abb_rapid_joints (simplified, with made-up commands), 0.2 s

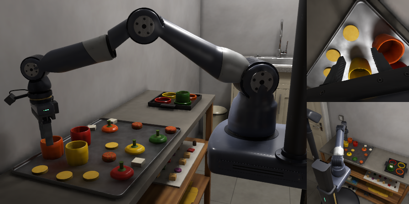R joints -25 68 35 0 77 -31, 646 272 106, -1 0 -100, 82 -57 -1, 58. Torso joints 580. Base. Camera -3 917 461, 38 -88 -28, -92 -39 -3
MoveAbsJ [-24.9,68.2,35.5,0.1,76.8,-30.7], v10, fine, tool0;
g_MoveTo 57.9;
Set_torso [580.1];
Set_base [0.0,0.0,0.0];

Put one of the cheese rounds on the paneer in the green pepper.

MoveAbsJ [-26.8,74.7,28.6,0.2,76.7,-30.5], v300, fine, tool0;
Set_base [-0.1,-0.2,0.0];
